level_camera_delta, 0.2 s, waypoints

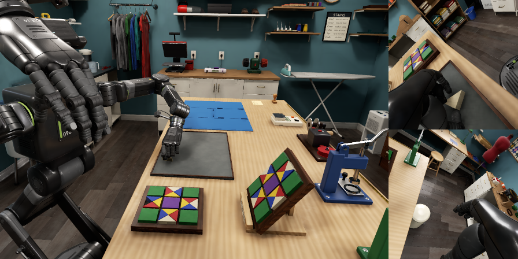R -174 122 337, 0 100 0, 91 0 -42, 96, tips 15 -12 123, 21 106 124, 4 106 125, -13 107 122, -28 104 102. L -103 524 990, -1 100 -4, 26 4 96, 22, tips 17 -21 106, 17 -72 108, 6 -43 74, -10 -40 66, -22 -39 59. Camera 540, 1 36 93, 100 -2 0

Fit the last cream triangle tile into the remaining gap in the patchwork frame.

R500500500500500500500 L500502500500500500494t500496500i500505500m500500500r500500500l500500500
